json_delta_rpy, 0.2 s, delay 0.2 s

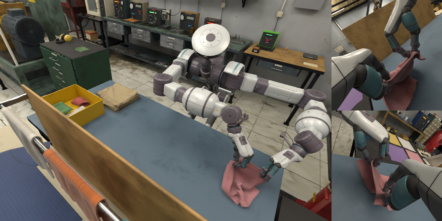R 644 462 108, 0 1 -100, 54 84 1, 0, tips 22 51 151, 29 71 155, 6 68 153. L 624 598 94, 37 -16 -92, -86 33 -40, 0, tips 22 -49 152, 31 -69 154, 6 -64 153. Base. Camera 1312 462 825, -65 -45 -61, -60 80 5

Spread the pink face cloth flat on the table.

{"right": {"position": {"x": -3.0, "y": -2.5, "z": 6.3}, "rotation": {"roll": 0.3, "pitch": 0.0, "yaw": -3.6}, "index": {"index_x": 0.3, "index_y": -1.3, "index_z": -0.7}}, "left": {"position": {"x": -2.3, "y": 2.2, "z": 7.6}, "rotation": {"roll": -0.2, "pitch": 0.4, "yaw": -0.4}}}
